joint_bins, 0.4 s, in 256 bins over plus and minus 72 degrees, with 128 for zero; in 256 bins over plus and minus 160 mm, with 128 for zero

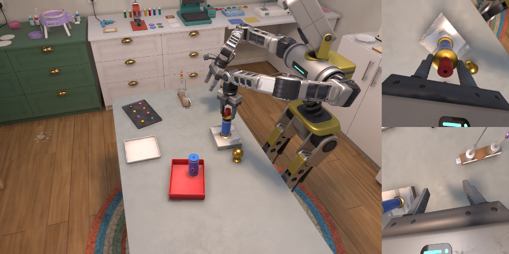R joints 87 71 -86 125 -113 77 -121, 441 -280 984, 43 -2 -90, -5 -100 0, 76. L joints 106 6 -110 86 -71 73 102, 431 -29 964, 0 0 -100, -47 88 0, 55. Torso joints 418. Base. Camera 906 974 1787, -21 -74 -64, -96 28 0

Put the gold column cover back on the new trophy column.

128 128 128 128 128 128 128 177 126 128 126 128 126 126 129 104 128 128 128 128
